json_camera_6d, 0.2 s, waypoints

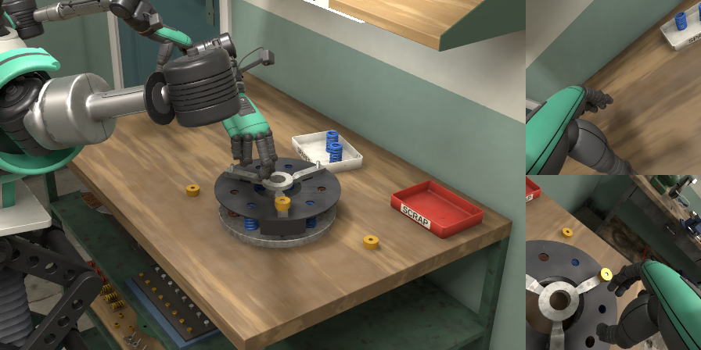R -17 -15 1396, -1 88 47, 56 40 -73, 48, tips 15 15 124, 23 78 125, 6 78 125, -10 41 66, -22 39 60. L -191 -222 1734, 1 88 48, -84 27 -48, 96, tips 15 12 123, 21 -106 124, 4 -106 125, -13 -107 122, -28 -104 102. Base. Camera 796, 0 -87 -48
{"right": {"position": [-0.017, -0.015, 1.396], "rotation": [0.830, -0.260, 0.494, 0.558, 0.397, -0.729], "gripper": 0.048, "thumb": [0.015, 0.015, 0.124], "index": [0.023, 0.078, 0.125], "middle": [0.006, 0.078, 0.125], "ring": [-0.010, 0.041, 0.066], "little": [-0.022, 0.039, 0.060]}, "left": {"position": [-0.191, -0.222, 1.734], "rotation": [0.547, 0.401, -0.735, -0.837, 0.270, -0.475], "gripper": 0.096, "thumb": [0.015, 0.012, 0.123], "index": [0.021, -0.106, 0.124], "middle": [0.004, -0.106, 0.125], "ring": [-0.013, -0.107, 0.122], "little": [-0.028, -0.104, 0.102]}, "base": [0.000, 0.000, 0.000]}

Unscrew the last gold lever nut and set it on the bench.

{"right": {"position": [0.010, -0.002, 1.372], "rotation": [0.977, -0.097, 0.192, 0.215, 0.462, -0.861], "gripper": 0.048, "thumb": [0.014, 0.015, 0.124], "index": [0.023, 0.077, 0.125], "middle": [0.006, 0.077, 0.125], "ring": [-0.010, 0.041, 0.066], "little": [-0.021, 0.039, 0.060]}, "left": {"position": [-0.190, -0.222, 1.734], "rotation": [0.547, 0.401, -0.735, -0.837, 0.270, -0.476], "gripper": 0.096, "thumb": [0.015, 0.012, 0.123], "index": [0.021, -0.106, 0.124], "middle": [0.004, -0.106, 0.125], "ring": [-0.013, -0.107, 0.122], "little": [-0.028, -0.104, 0.102]}, "base": [0.000, 0.000, 0.000]}
